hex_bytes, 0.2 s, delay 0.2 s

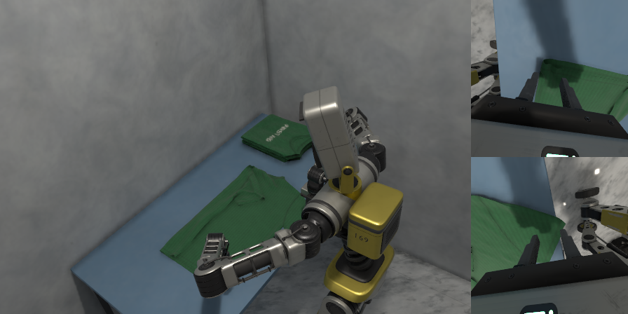R 171 1342 1292, -6 100 5, 77 8 -63, 42. L -223 1332 980, -5 100 5, -77 -7 63, 43. Base. Camera 1404, -8 61 79, 99 13 0

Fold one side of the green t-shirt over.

80E89588B8F77FC8039DB80D8008AF8008008009CB800800800
